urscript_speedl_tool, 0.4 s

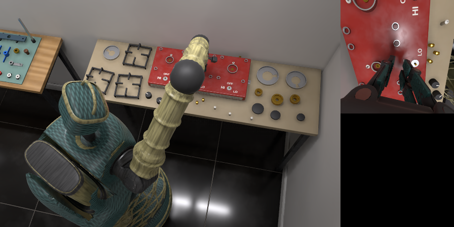R 37 1562 938, 1 100 0, -55 1 -84, 23. Base. Camera 2482, -7 91 41, 100 8 0

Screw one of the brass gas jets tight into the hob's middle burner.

speedl(in_tool([0.038, 0.098, 0.001, -0.01, 0.00, -1.96]), a=5)
rq_move(184)
set_base([0.000, 0.000, 0.000])
